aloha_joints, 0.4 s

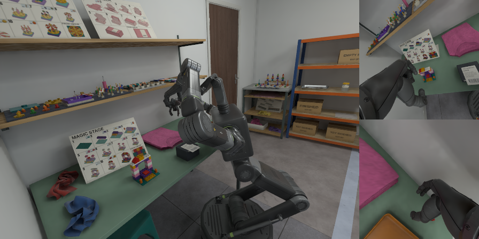R joints 15 75 30 103 62 -92 25, 445 -566 137, 0 0 -100, 91 -42 0, 53, tips 15 13 125, 24 80 125, 7 81 126, -10 40 66, -21 39 59. L joints 148 45 -66 108 113 -106 54, 338 149 403, 0 0 -100, -94 35 0, 28, tips 16 -17 106, 16 -77 107, 6 -44 74, -10 -40 66, -21 -39 60. Torso joints 150. Base. Camera 225 984 648, 11 -93 -34, -99 -8 -9
[2.582, 0.792, -1.147, 1.892, 1.973, -1.846, 0.947, 0.29, 0.016, -0.017, 0.106, 0.016, -0.077, 0.107, 0.006, -0.044, 0.074, -0.010, -0.040, 0.066, -0.021, -0.039, 0.060, 0.267, 1.310, 0.525, 1.798, 1.091, -1.604, 0.443, 0.55, 0.015, 0.013, 0.125, 0.024, 0.080, 0.125, 0.007, 0.081, 0.126, -0.010, 0.040, 0.066, -0.021, 0.039, 0.059, 0.150, 0.000, 0.000, 0.000]

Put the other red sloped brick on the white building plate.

[2.583, 0.789, -1.147, 1.890, 1.973, -1.846, 0.949, 0.29, 0.016, -0.017, 0.106, 0.016, -0.077, 0.107, 0.006, -0.044, 0.074, -0.010, -0.040, 0.066, -0.021, -0.039, 0.060, 0.229, 1.224, 0.652, 1.625, 1.110, -1.570, 0.094, 0.56, 0.015, 0.012, 0.125, 0.023, 0.081, 0.125, 0.007, 0.081, 0.126, -0.010, 0.041, 0.065, -0.022, 0.040, 0.058, 0.150, 0.000, 0.000, 0.000]
